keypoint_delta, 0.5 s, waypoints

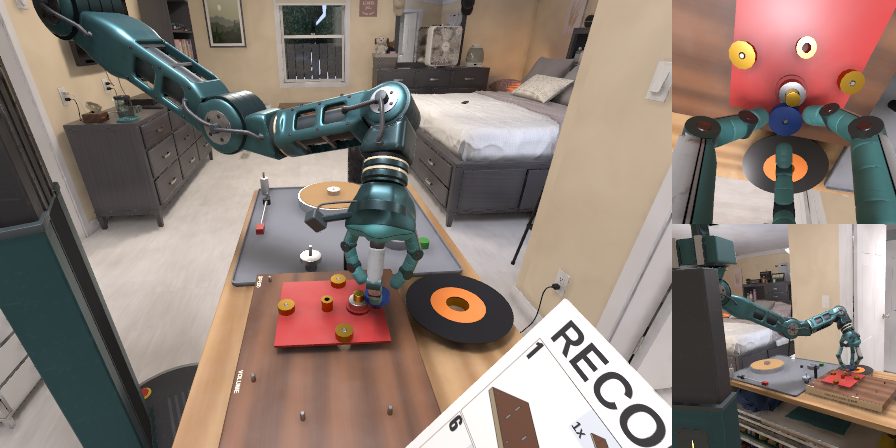R 60 322 416, 0 100 0, 22 0 98, 40, tips 0 -26 152, 26 15 152, -25 14 152. Base. Camera 423, 0 47 88, 100 1 0

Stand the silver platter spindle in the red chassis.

R458479564517500487484500516t500492500i504503500m495503500 B500500500
